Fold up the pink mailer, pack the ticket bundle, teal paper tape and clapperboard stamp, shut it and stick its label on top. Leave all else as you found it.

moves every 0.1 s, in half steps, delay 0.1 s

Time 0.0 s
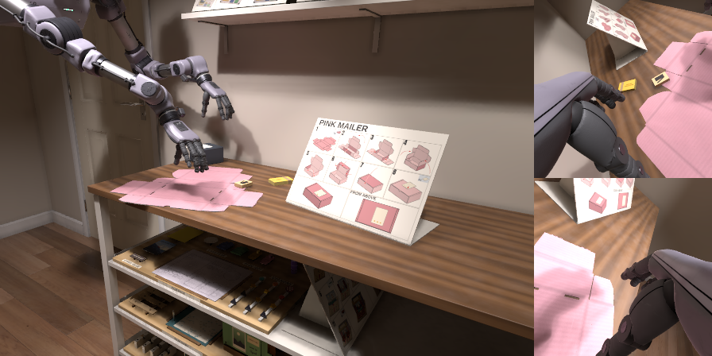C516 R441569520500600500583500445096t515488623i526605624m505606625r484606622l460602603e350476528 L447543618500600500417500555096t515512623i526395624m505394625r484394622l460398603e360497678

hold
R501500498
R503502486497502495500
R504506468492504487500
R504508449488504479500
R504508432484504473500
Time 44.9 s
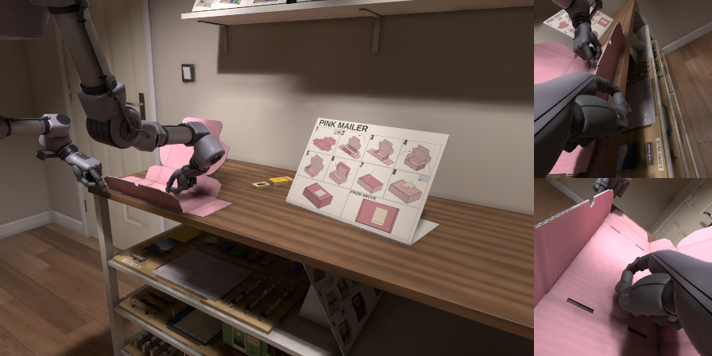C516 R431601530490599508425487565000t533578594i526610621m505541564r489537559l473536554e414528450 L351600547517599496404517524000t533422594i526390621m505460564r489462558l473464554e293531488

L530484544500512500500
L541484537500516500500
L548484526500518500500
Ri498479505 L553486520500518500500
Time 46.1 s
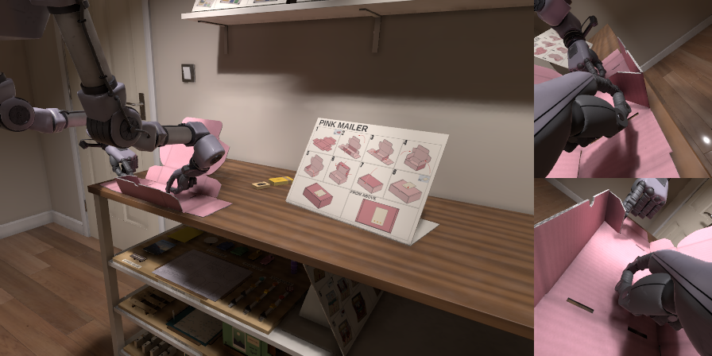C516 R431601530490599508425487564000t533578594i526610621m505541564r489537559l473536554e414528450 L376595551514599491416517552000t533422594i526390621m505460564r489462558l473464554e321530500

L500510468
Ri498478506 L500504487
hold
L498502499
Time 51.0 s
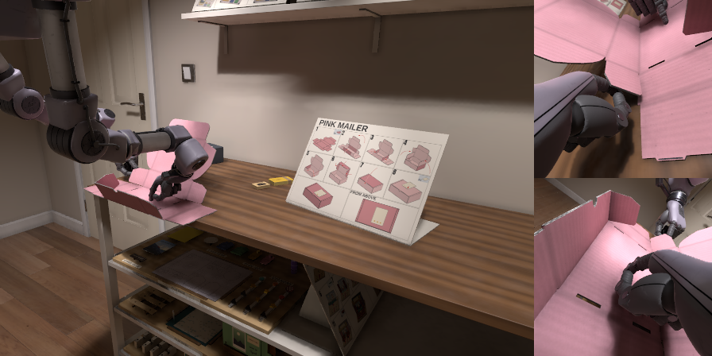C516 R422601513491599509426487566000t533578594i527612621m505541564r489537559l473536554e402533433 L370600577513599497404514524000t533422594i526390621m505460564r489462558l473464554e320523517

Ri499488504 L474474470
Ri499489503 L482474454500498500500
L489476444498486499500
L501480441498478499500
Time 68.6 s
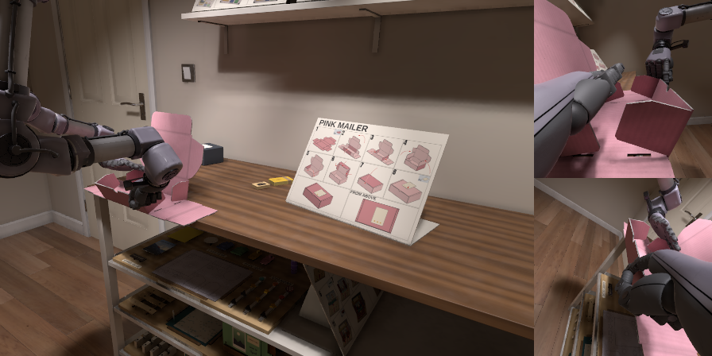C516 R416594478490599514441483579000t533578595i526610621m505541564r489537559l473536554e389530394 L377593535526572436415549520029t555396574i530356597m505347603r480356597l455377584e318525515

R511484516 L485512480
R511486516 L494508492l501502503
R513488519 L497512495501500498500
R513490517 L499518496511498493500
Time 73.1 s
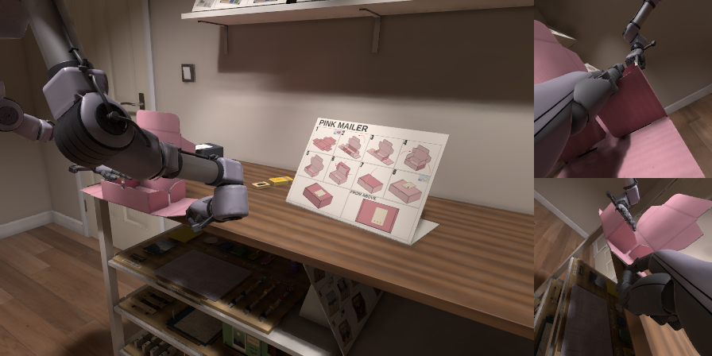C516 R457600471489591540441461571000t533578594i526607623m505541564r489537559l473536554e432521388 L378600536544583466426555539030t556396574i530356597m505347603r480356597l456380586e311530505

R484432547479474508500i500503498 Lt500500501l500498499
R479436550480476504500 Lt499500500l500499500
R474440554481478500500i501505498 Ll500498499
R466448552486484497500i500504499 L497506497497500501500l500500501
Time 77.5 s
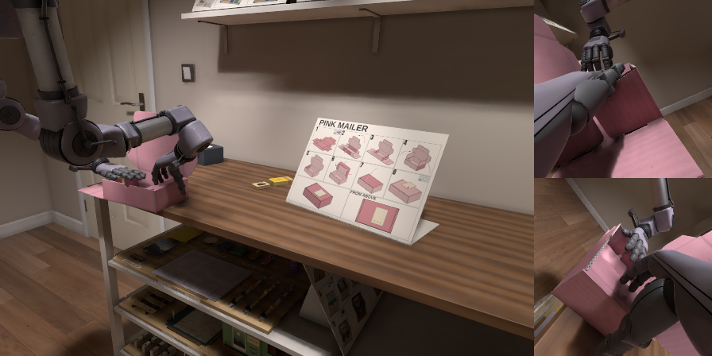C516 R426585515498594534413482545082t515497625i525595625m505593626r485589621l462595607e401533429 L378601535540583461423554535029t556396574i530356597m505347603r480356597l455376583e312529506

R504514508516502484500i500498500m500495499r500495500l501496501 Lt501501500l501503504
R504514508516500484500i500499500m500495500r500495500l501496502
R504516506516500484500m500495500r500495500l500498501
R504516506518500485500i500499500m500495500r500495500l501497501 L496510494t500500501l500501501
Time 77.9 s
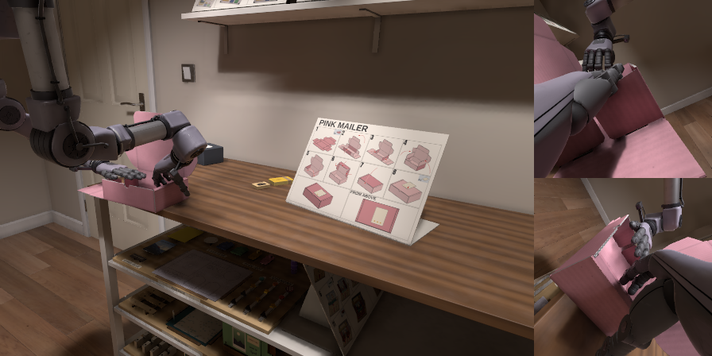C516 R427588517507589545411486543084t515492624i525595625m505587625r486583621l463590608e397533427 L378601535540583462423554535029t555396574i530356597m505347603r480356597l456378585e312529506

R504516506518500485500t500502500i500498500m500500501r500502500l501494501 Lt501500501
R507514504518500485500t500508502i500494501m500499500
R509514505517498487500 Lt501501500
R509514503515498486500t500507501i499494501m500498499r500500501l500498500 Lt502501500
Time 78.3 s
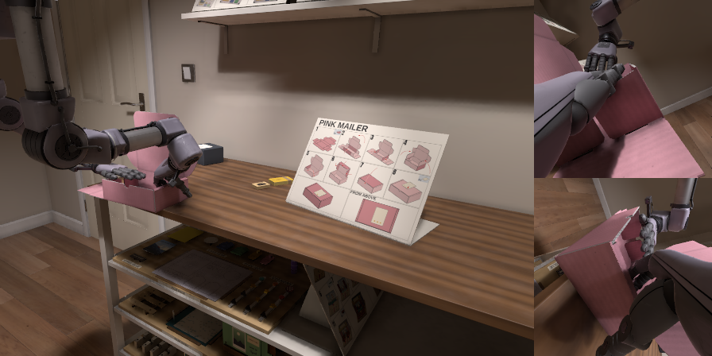C516 R429591519517580557409490540076t515497626i525593625m505585625r486584621l464584610e395534424 L377601535540583462423554535029t555396575i530356597m505347603r480356597l456378585e312529506

R511512506518498485500r500499500
R509512505517498487500m500499500 Lt501500500
R510512501512500489500i500496500m500499500 L498508493t501500500
R509510497506500496500t500502500i500495500m500498500r500499500l500499500 L498502493
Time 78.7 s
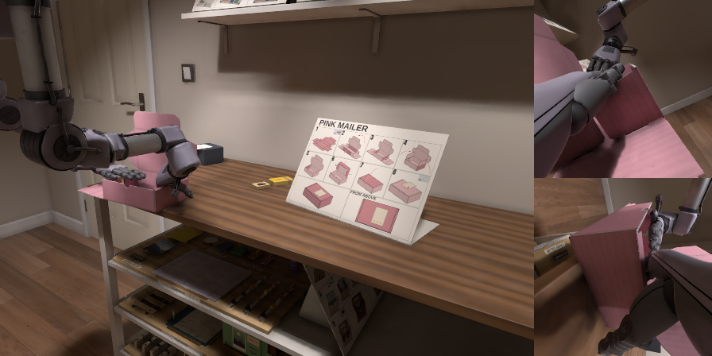C516 R430592521522572566408494538071t515501626i525591626m505584625r486583621l464583610e396534422 L378601535540583461423554535029t556396574i530356597m505347603r480356597l456378585e312529506

R506506496499500497500t500504500i500495500m500498500 L497498495t501501500
R501502498491500497500t500505500i500494500m500497500r500498500l500499500 L499494496t502501500
R496500501487500496500t500506500i500494500m500497500r500498500l500498500 L499494497t501500500
R496500501487500496500t500506500i500493500m500496500r500497500l500498500
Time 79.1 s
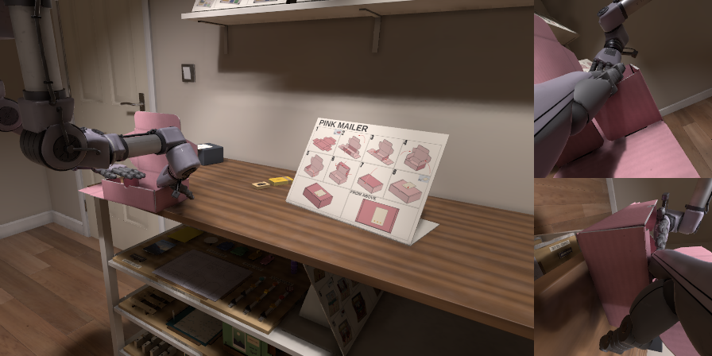C516 R431593520524573563408497538063t515506626i524586625m505581625r486581622l465582610e395534422 L377600535540583461423553535030t557397574i530356597m505347603r480356597l456378586e312530505

R494500500487500496500t500508500i500493500m500496500r500497500l501497500 Lt498499500
R494500498485500495500t500508499i499492500m500495500r500496500l501496500
R496500499489500496500t500509499i499492500m500495500r500496500l501496500 Lt497499500l500500499
Rt500511498i499490499m500492499r501494500l501494500
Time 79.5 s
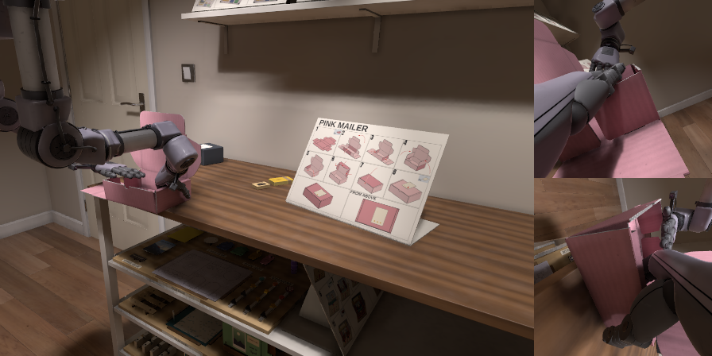C516 R430593520527579555408505538045t516517625i523578626m505575625r487577622l466577610e391533427 L377599535540583460423554535029t556396574i530356597m505347603r480356597l456379586e311530505

Rt501515497i499486498m500488499r501492500l502492500 Lt501500500
Rt501514497i499486498m500488499r501490500l502491500 Lt501500500l500501501
Rt501514496i499487498m500490499r501489500l502490500 Ll500500501
Rt500514496i499488498m500491499r501490500l502491500 Lt501501500
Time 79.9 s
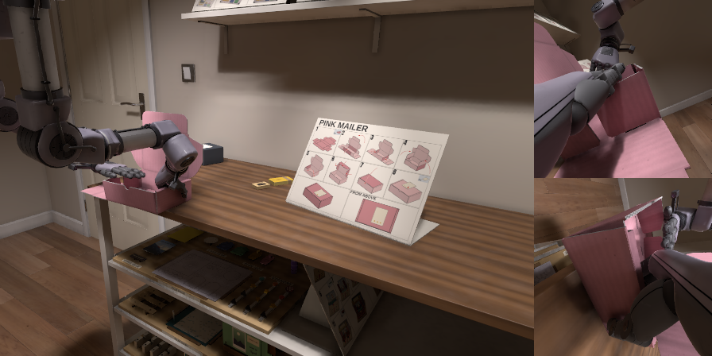C516 R430593520527579555408505538023t516527623i522567624m505563624r487567622l468568610e391533427 L377599534540583460423554534029t556396574i530356597m505347603r480356597l456379586e311530505

Rt500514496i499490498m500492499r501492500l502492500
Rt501513496i499491498m500493499r501494500l501494500 Lt499500500l500499500
R498500499t501512497i499493499m500493499r500495500l501495500 Lt499499500
Ri499493498m500493498r500496500l501496500 Lt501500500
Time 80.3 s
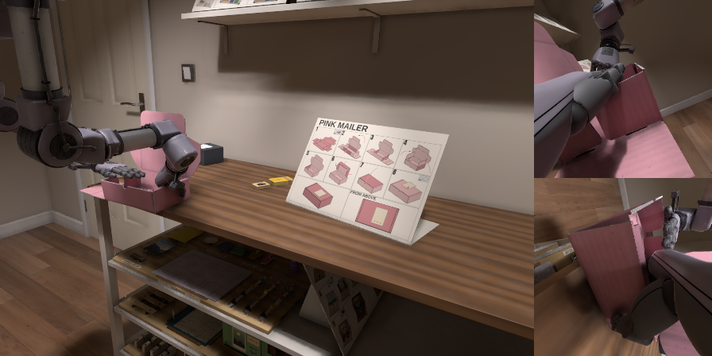C516 R430593520527579555408505538009t515533622i521558624m505555624r488556622l470558610e391533427 L377599535540583460423554535029t556396574i530356597m505347603r480356597l456377585e311530505

Rt501514496i499493498m500492498r500496500l501496500 Lt500499500l501503503
Rt502515496i499493499m500492498r500495500l501496500 Ll500500499
Rm500492497l501496499 Ll500499498
Rt502515495i499493498m500490496r500496500l501496499 Ll500497496
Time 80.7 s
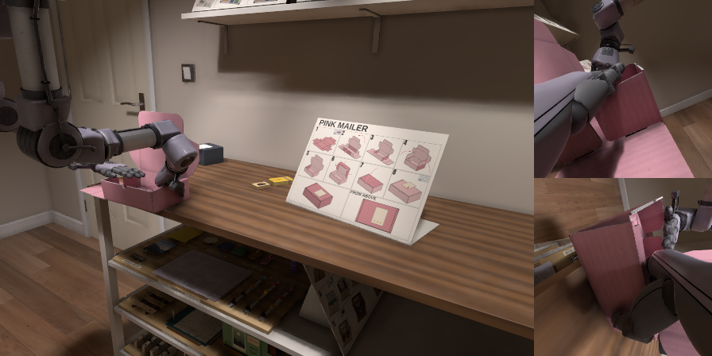C516 R430593520527579555408505538005t515535623i521555624m505553625r489552622l471553610e391533427 L377599535540583461423554535029t556396574i530356597m505347603r480356597l456380588e311530505

Rt502517494i499492498m500489496r500496498l501496500 Lt501500500l500497496
Rr500496498 Lt500501500l500498495
Rt503521492i499491497m500489495r500496498 Lt501500500l500498495
Rt503524490i499490496m500488494 Lt499500500
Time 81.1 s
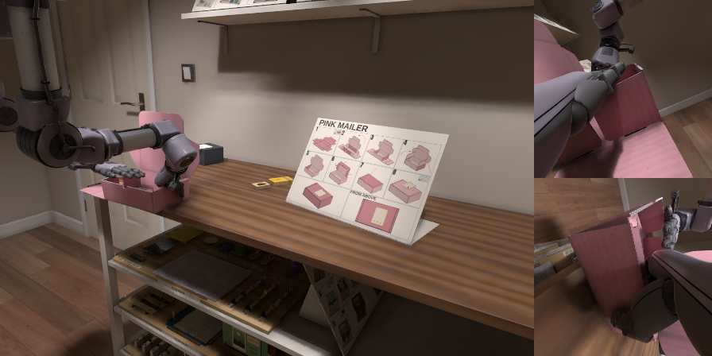C516 R430594520527579555408505538004t515534623i521554625m505552626r489550622l472549610e391533427 L377599534540583461423554535030t558397574i530356597m505347603r480356597l456378585e311530505

Rt504527488i499488495m500487493 Lt497499500l500500501
Ri499489495 Lt498499500
Rt504529488i499487495m500485493 Lt497499501l500502503
Ll500500501
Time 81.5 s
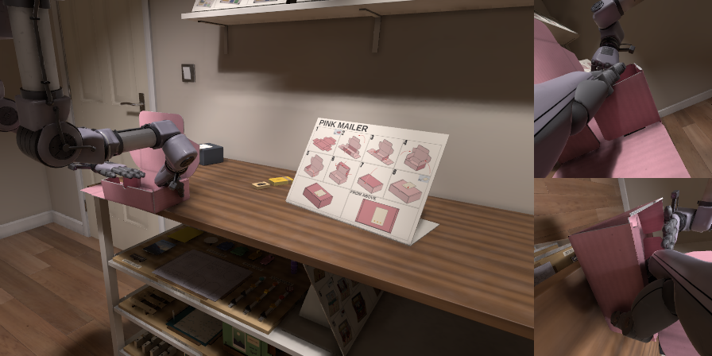C516 R430593520527579555408505538003t515534623i521554625m505552626r489550622l472549610e391533427 L377599534540583460423554534029t556396574i530356597m505347603r480356597l456378585e311530505

Lt500501500
hold
R502500501m500484491 Ll500502502
R504500501 Lt503501500l501503503
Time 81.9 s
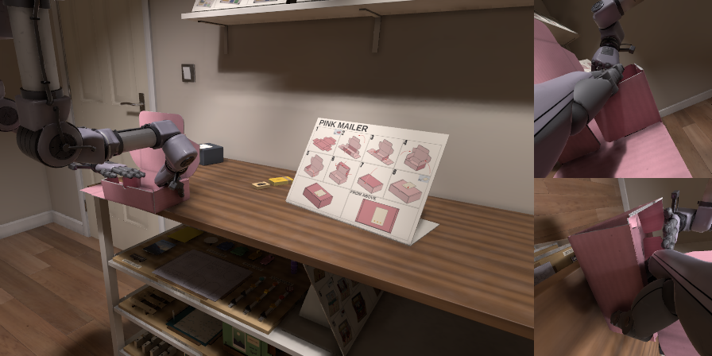C516 R430593520527579555408505538003t515534623i521554625m505551627r489550622l472549610e391533427 L377599535540583460423554534030t555396574i530356597m505347603r480356597l456377585e311530505

Lt504501500l500502501
Lt504501500l500499499
Lt501500500l499498497
Ri499488495m500483490 Lt498499500
R502500501502500501500t503524490i499490496m500484490 Ll500499498
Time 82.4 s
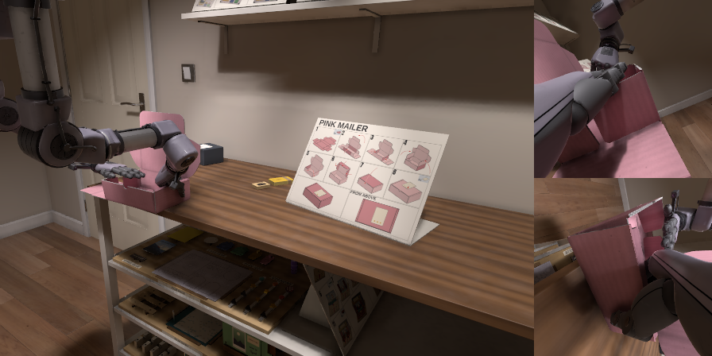C516 R430593520527579555408505538003t515534623i521554625m505551626r489550622l472549610e391533427 L377599534540583460423554534031t559398574i530356597m505347603r480356597l456378586e311530505

R502506501506500506500t502520493i500492497m500485491r500498499 Lt496498500l500499499
R503512499511500512500t502517495i500494498m500486492 Lt496498500l500500501
R501516496513500511500t502515496i500496499m500488493r500499500l500498499 Ll500500501
R501522496514502509500t502513496i500497499 Lt499500500
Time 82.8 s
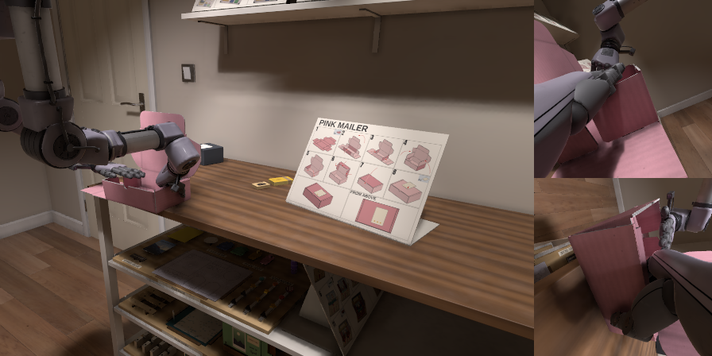C516 R430594520523577560407498538004t514533624i521553625m505551626r489551622l471550610e395534424 L377600534540583460423554534029t555396574i530356597m505347603r480356597l456377585e311530505

R501526496514502509500t503513496i500498499m500489494r500498499l500497499 Lt497499500
R502528494512502508500t503513496m500490495l500497499 Lt499500500
Rt503515496i500495498m500494498r500497499l500497499 L500504500
Rt503515496 L501510498
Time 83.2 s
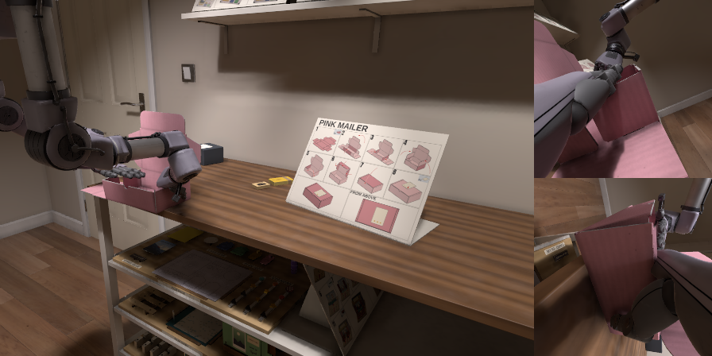C516 R430595521520572566408490539005t513531624i521552624m505550625r489551622l471551610e398534422 L377599535540583460423554535028t553395574i530356597m505347603r480356597l456377585e312529505

R502522494502498501500t503514496 L501512498
L499514496l500501500
Lt500500501
hold
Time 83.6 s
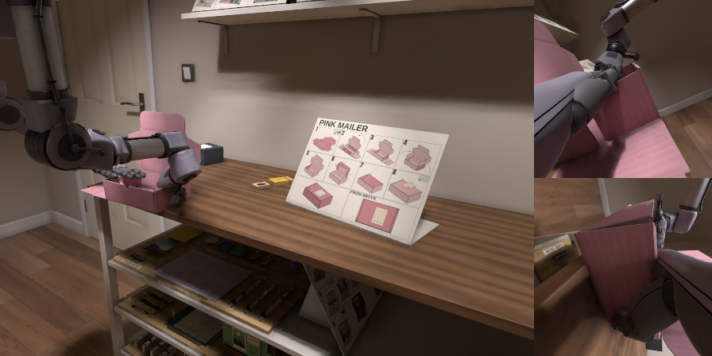C516 R430595521520573566408490539005t513531624i521551624m505550626r489551622l471551610e398534422 L377600535540583461423554535028t553395574i530356597m505347603r480356597l456377585e312529506

Lt502501501
Ll500499499
Lt502501500
Lt501500500
R502518494502498501500t502509498i500497499m500496498r500498499l500498499 Lt502501500
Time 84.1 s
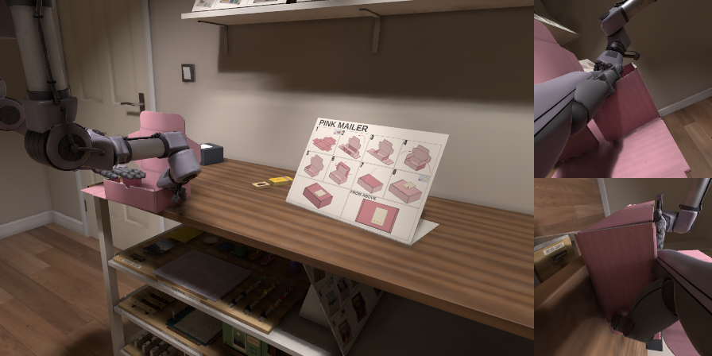C516 R430595521520573566408490539005t513531624i521551624m505550626r489551622l471551610e398534422 L377600535540583461423554535029t554395575i530356597m505347603r480356597l455377583e312529506

R502514494497498501500t501503500i500499500m500499500r500499500l500499500 L498516493t503501500
R501508496492496499500t500499500i500501500m500501500r500501500l500501500 L498520493t500501500l500500501
R501504496490496499500 L499520491
R501496496489498501500t500499499m500501499r500501500l500502500 Lt503501500l501502503
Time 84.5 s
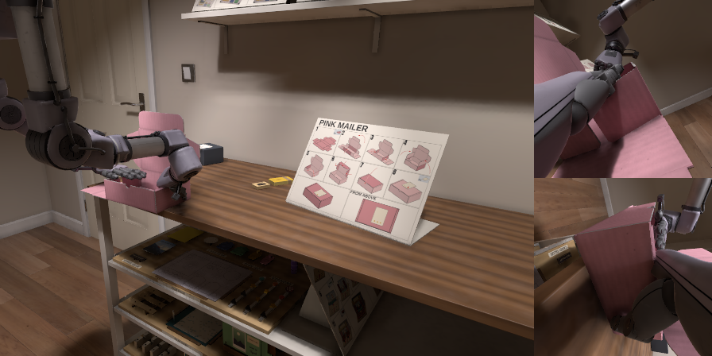C516 R430596520520576562408493538007t512529624i521552625m505551627r489551623l471552610e397534423 L378601536541583462424554535028t553395574i530356597m505347603r480356597l455375582e313529507

R501492498487498500500i500501500r500502500 Lt503501500l501503504
R501490498488498498500t500497500i500503500m500503500r500504500l499503500 Ll501503504
R501492498492500499500t501494500i501510500m500508499r499507499l499506500 Lt505502500l501504504
Rt502492501i501514500m500516500r499510499l497516500 L494514487495498503500t505502500
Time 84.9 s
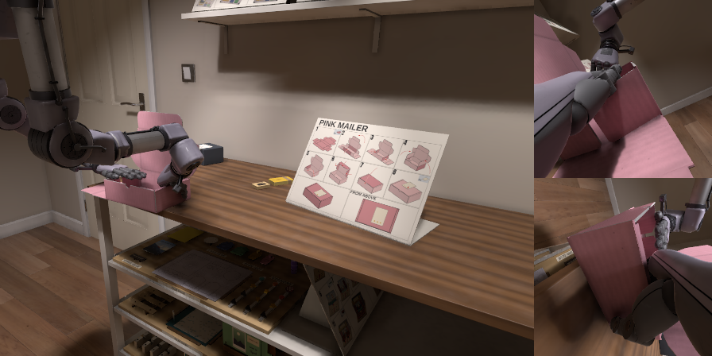C516 R431594520520581556408496538012t512528624i521555625m505554626r489554622l470554610e396534426 L378601536541583462424554536028t552395574i530356597m505347603r480356597l456377585e313529507

Rt502490501i501515501m500512499r499514500l496518500 L485492487495490503500l501503503
R497502497t501490501i501513501m500515500r499515500 L470466488495484503500t505502501l501502503
R492502499493502502500t501489500i501511501m500513500l498509500 L449444496498482499500l500499500
R490498505489502503500t501489500i501511500m500513500r499514500l498511499 L429438510505484497500t499500500l499498498
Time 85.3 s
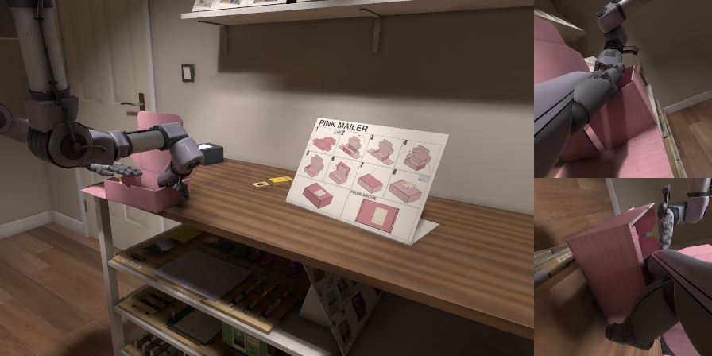C516 R430594520519582554408497538041t514516625i523573626m505572625r487571622l467573610e396534427 L374596534543583464420553528030t558397575i530356597m505347603r480356597l456381589e306531500

R487498506487502502500i501508500m500509500r499511500l498510499 L406454522513486500500t498499500l499497497
R485500506487504502500t500496500 L391472531520484503500
R485500506485504501500t500500499 L381484541525482506500t499499500
R488500504487502502500t500502500 L384490544528478509500
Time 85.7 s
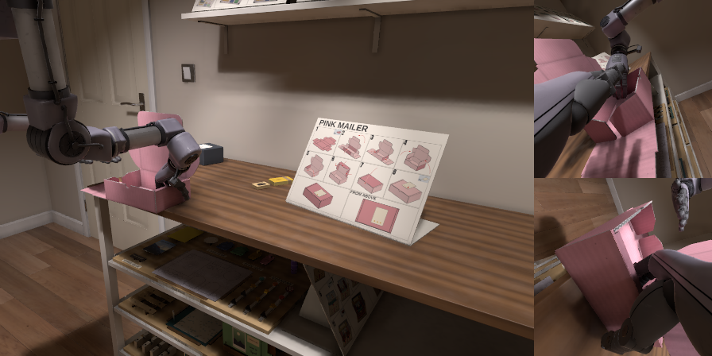C516 R428594521519587546409499541060t515507625i524582626m505583625r486583622l464583609e393533431 L353587540545587479416549525030t556397575i530356597m505347603r480356597l456378585e280529494

R495506503t500503500 L384494546532476511500
R498514499497500501500 L398496540529480508500t497499500
R500516500 L439498524517488506500t499500500
R501512503 L480500510t498499500
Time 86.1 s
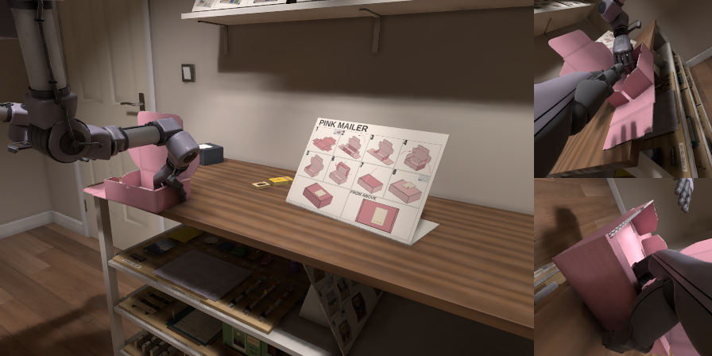C516 R426596521518589541409500541058t515510624i524582626m505583625r486583622l464584609e392532434 L330586550539592504410538520029t555396575i530357597m505347603r480356597l456378585e255516494

R503512499 Lt501500500
hold
Lt501500500
Lt501501500
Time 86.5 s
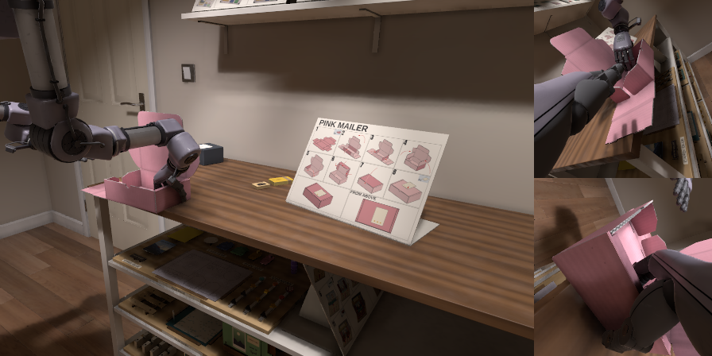C516 R426596521517589542409498541057t515510624i524582625m505583625r486583622l464584609e393532434 L329586551539592505409537520029t555396574i530356597m505347603r480356597l456378585e252514494

Ri500501500 Lt501501500i500501500
Lt501503503i499504504m500508507r500502503
Lt497508510i498515514m500559524r503530521l503511510
Lt491514516i498521517m500603498r508584515l511550519
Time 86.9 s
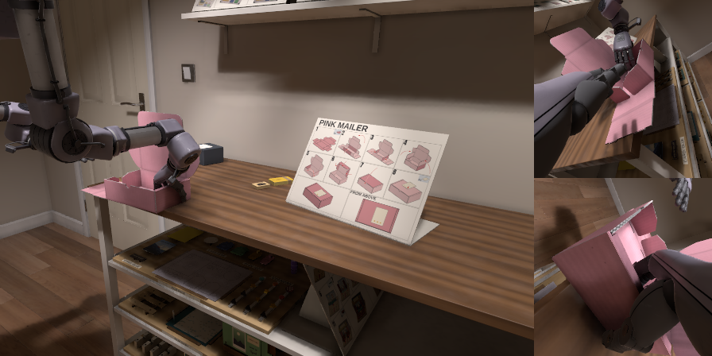C516 R426596521517589542409498541057t515510624i524583625m505583625r486583622l464584609e393532434 L329586551539592505409537520027t558399576i530359600m505353610r480357599l456378586e252514494

Ri500501501 Lt481518516i497523516m500597453r509602473l517581493
Lt478515510i498515509m500551438r505571443l514569461
Lt484511503m500511464l506535455
Lt493509501m500501491l501506472
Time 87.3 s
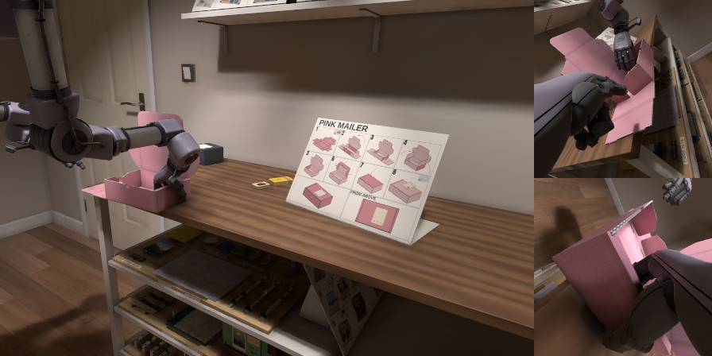C516 R426596521517589542409498541057t515510624i524583625m505583625r486583622l464584609e393532434 L329586551539592505409537520000t538411596i527384618m505460571r489464572l473463572e252514494

Lt498509499i500502501m500499495r500500494
L510498501499502502500t498509496i499505502m500499496r500499495l500499495
L554496509496510513500
L599492520494518525500t499504499
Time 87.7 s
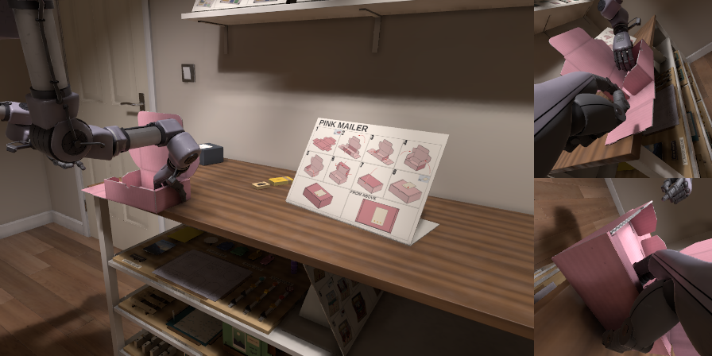C516 R426596521517589542409498541057t515510624i524581625m505583625r486583622l464584609e393532434 L333586551536593503409534522000t533419595i527389621m505460564r489463559l473464554e257518494

Ri500503501 L623492528492522531500t499503499
L616500532492520529500
Ri500501500 L606516542496512520500t500501500
L592528539
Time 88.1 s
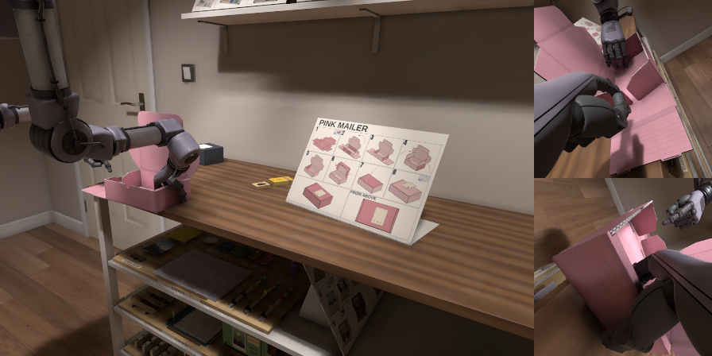C516 R426596521517589542409498541057t515510624i524583626m505583625r486583622l464584609e393532434 L355586557519598495408520533000t533422594i526390621m505460564r489462559l473464554e285529498

L563522508
L535508478
L525502468
L532498475
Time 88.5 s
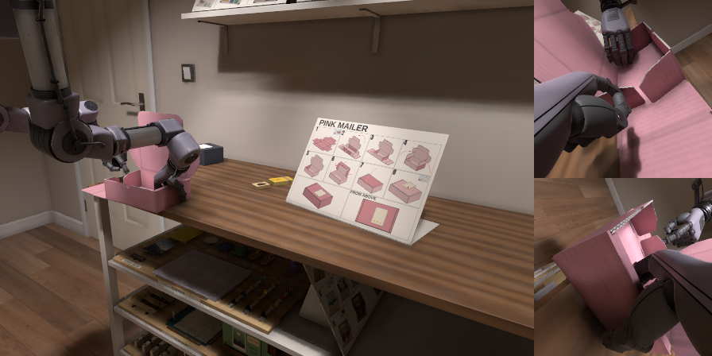C516 R426596521517589542409498541058t515510624i524583625m505583625r486583622l464584609e393532434 L367590557517598494407518534000t533422595i526390621m505460564r489462559l473464554e303531501

L537498483500502500500
L534500486
L521500494500500500500
L503500497
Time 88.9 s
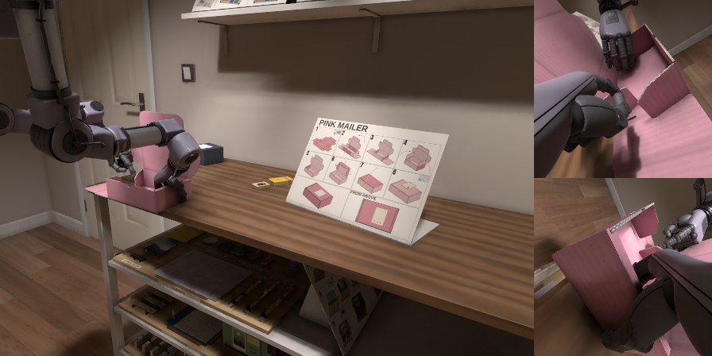C516 R427596522517589542409498541056t515510624i524580625m505583625r486583622l464584609e393532434 L374590554517598494408518534000t533422595i526391621m505460564r489462559l473464554e310532497

Ri500505501 L477500507
L448496512
Ri500505501 L415482508
L403476489
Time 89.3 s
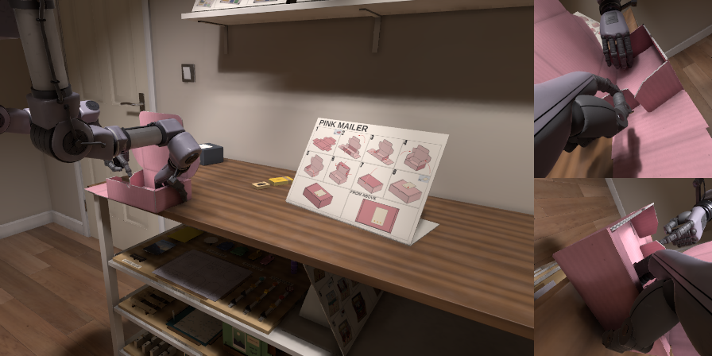C516 R427596521517589542409499541057t515510624i524582626m505583625r486583622l464584609e393532434 L367589556517598494408518534000t533422594i526390621m505460564r489462559l473464554e305532498

L428500449
L466524424
Ri501507500 L506522443
Ri501507500 L530508478
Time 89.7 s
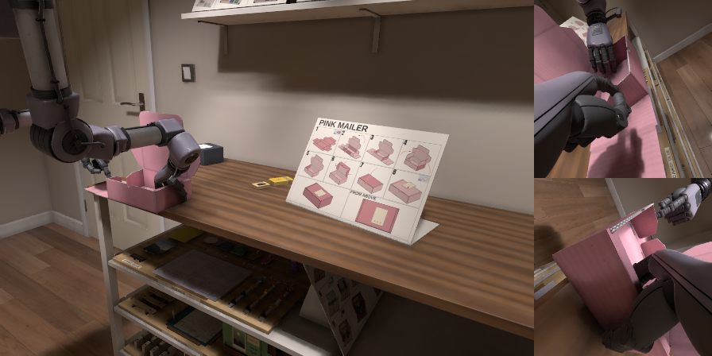C516 R427596521517589542409499541057t515510624i524582626m505583625r486583622l464584609e393532434 L355590545517598494408518534000t533422595i526390621m505460564r489462559l473464554e289532490

L540500492
L537500483
L532500475
Ri501507500 L527500475
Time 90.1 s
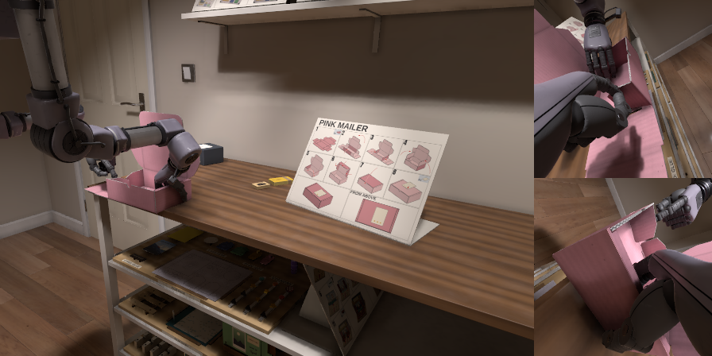C516 R427596521518589542409499541057t515510624i524582626m505583625r486583622l464584609e393532434 L363590542517598494408518534000t533422594i526391621m505460564r489462559l473464554e297533486

L514500484
L499500497
L475500517i500499500
L457496541
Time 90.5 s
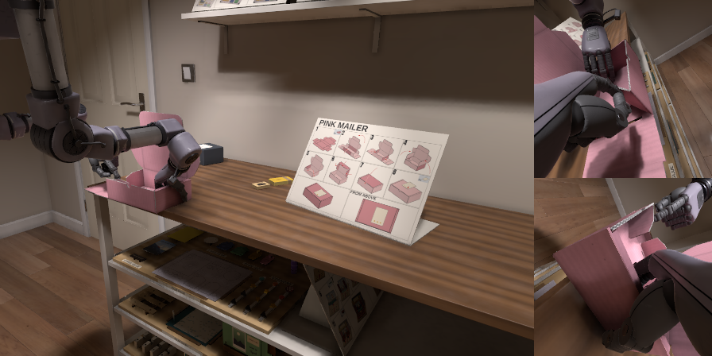C516 R427596521518589542409499541058t515510624i524583625m505583625r486583622l464584609e393532434 L364590540517598494408518534000t533422594i526390621m505460564r489462559l473464554e299534484

L444478574
Ri501507500 L434468592501498498500
L418492563506492489500
L406530515509486480500
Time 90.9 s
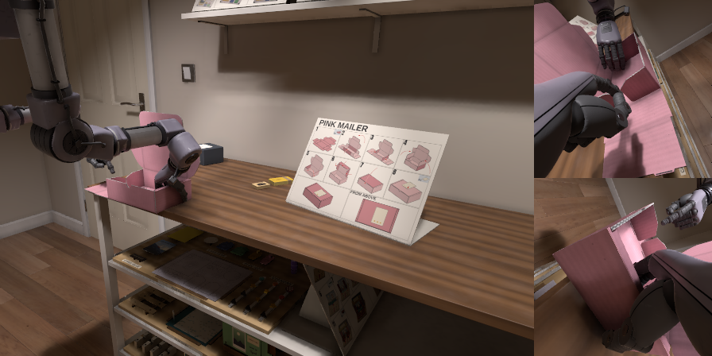C516 R427596521518589542409499541057t515510624i524583625m505583625r486583622l464584609e393532434 L353585556519598496407519533000t533422594i526390621m505460564r489462559l473464554e289531496

L399548492510484476500
L399548494511484474500
Ri500504500 L400550496511484474500
L413554496509484478500
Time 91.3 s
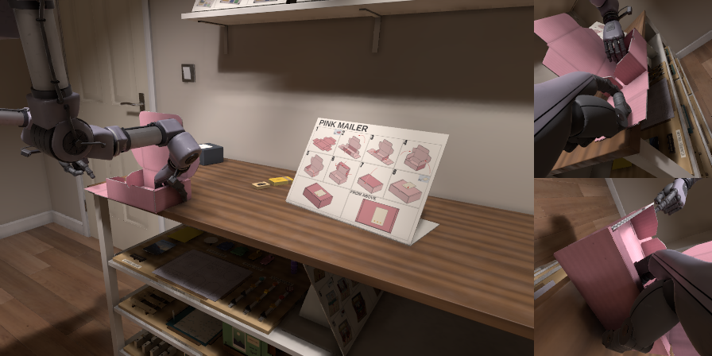C516 R427596521518589542409499541059t515510624i524585625m505583625r486583622l464584609e393532434 L333594556535593505409533524000t533422594i526390621m505460564r489462559l473464554e266523496

Ri500503500 L444560496507488485500
L476562496503494492500
L499560496501498496500
Ri500502500 L509550492
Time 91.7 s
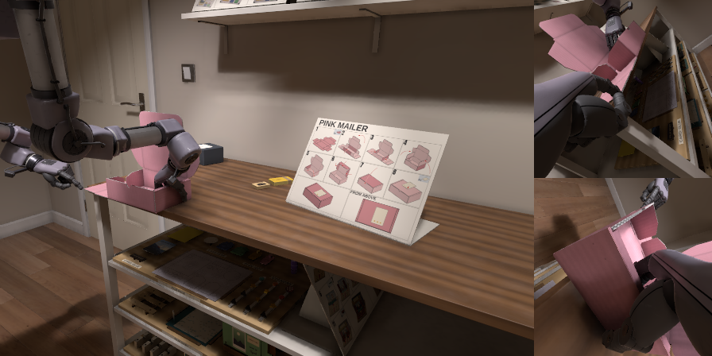C516 R427596522518589542409499541058t515510624i524585625m505583625r486583622l464584609e393532434 L324607556544589512411541519000t533422594i526390621m505460564r489462559l473464554e263521498

L524514485
L532478481499502502500
Ri500501501 L531446483497504503500
L528426490494508506500
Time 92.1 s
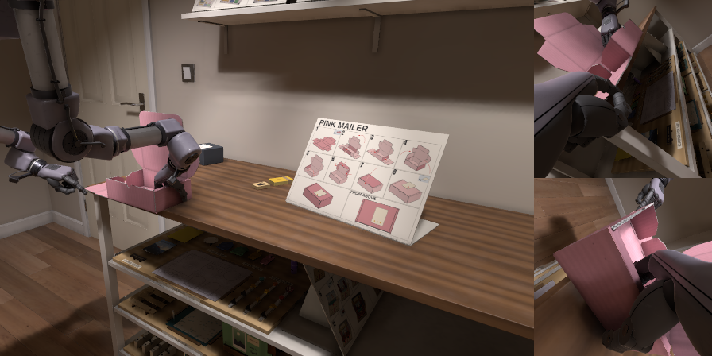C516 R427596522518589542409499541058t515510624i524585625m505583625r486583622l464584609e393532434 L329608552544589512411541520000t533422594i526390621m505460564r489462559l473464554e267523497

Ri500501501 L531418502491516510500
Ri500501500 L537426508487524513500
L547428509484526516500i500498499
L553434505484524518500i500497499
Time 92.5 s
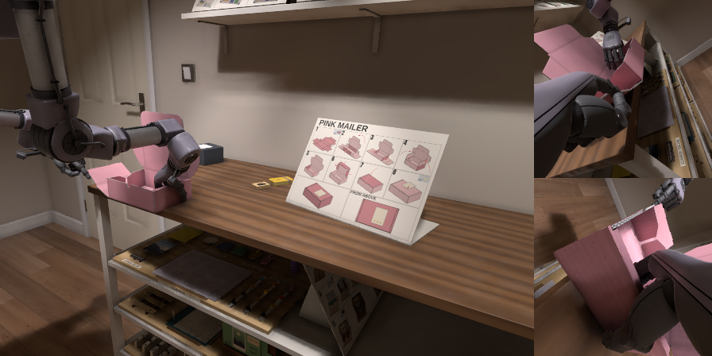C516 R427596522518589542409498541058t515510624i524583625m505583625r486583622l464584609e393532434 L337589553535594497411534531000t533422594i526392622m505460564r489462559l473464554e266522498

L557438500490522518500
L561444495495518515500i500496499
L561452480499510510500
Ri500501500 L561462470502504507500
